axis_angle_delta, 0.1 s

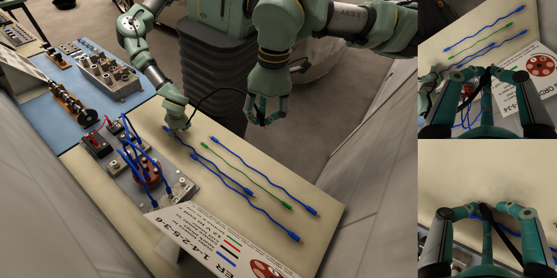R 392 57 848, -15 -28 -95, 19 93 -31, 38, tips 0 -27 147, 24 14 147, -23 13 146. L 384 416 1172, 0 11 -99, -6 99 11, 11, tips 0 14 146, 11 -6 146, -12 -8 147. Base. Camera 733 536 1535, -46 -39 -80, -66 75 2

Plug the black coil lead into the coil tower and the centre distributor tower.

right gripper: 3.0; thumb: 0.0 0.5 0.0; index: -0.4 -0.2 0.0; middle: 0.4 -0.2 0.0
left position: 0.0 0.0 0.0; gripper: 0.0; thumb: -0.1 -1.5 -0.7; index: -2.1 0.7 -1.2; middle: 2.6 1.6 -1.9
base: 0.0 0.0 0.0
